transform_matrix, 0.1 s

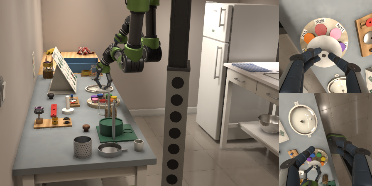R 277 -418 262, 0 0 -100, -98 -18 0, 56, tips 0 -37 145, 12 36 147, -12 36 146. L 339 -164 113, 0 1 -100, 99 -14 0, 17, tips 0 15 145, 12 -18 147, -12 -19 146. Base. Camera -129 1826 665, 12 -95 -28, -99 -13 3
right matrix: 0.178 -0.984 -0.001 0.277 -0.984 -0.178 0.003 -0.418 -0.003 0.001 -1.000 0.262; gripper: 0.056; thumb: 0.000 -0.037 0.145; index: 0.012 0.036 0.147; middle: -0.012 0.036 0.146
left matrix: 0.136 0.991 0.005 0.339 0.991 -0.136 0.007 -0.164 0.007 0.004 -1.000 0.113; gripper: 0.017; thumb: 0.000 0.015 0.145; index: 0.012 -0.018 0.147; middle: -0.012 -0.019 0.146
base: 0.000 0.000 0.000

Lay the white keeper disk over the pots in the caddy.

right matrix: 0.178 -0.984 -0.001 0.277 -0.984 -0.178 0.002 -0.417 -0.002 0.001 -1.000 0.262; thumb: 0.000 -0.036 0.146; middle: -0.012 0.036 0.147
left matrix: 0.144 0.990 -0.003 0.338 0.990 -0.144 -0.001 -0.167 -0.002 -0.003 -1.000 0.106; gripper: 0.002; thumb: 0.000 0.001 0.138; index: 0.012 -0.005 0.142; middle: -0.012 -0.007 0.142
